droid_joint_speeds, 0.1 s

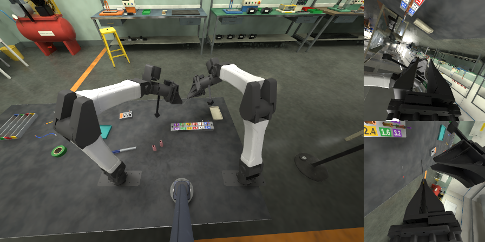R joints 16 30 72 51 35 12, 443 -39 180, 3 86 -51, -33 49 81, 1. L joints 27 5 105 16 53 -8, 410 13 179, 30 -83 -47, 86 44 -24, 26. Head 0 52. Camera -85 0 638, 62 0 -79, 0 -100 0

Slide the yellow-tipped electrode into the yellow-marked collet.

[0.44, -0.36, 0.02, 0.19, 0.63, -0.16, 1.00, 0.08, -0.11, 0.02, 0.40, 0.45, 0.24, 0.65, 0.00, 0.00]
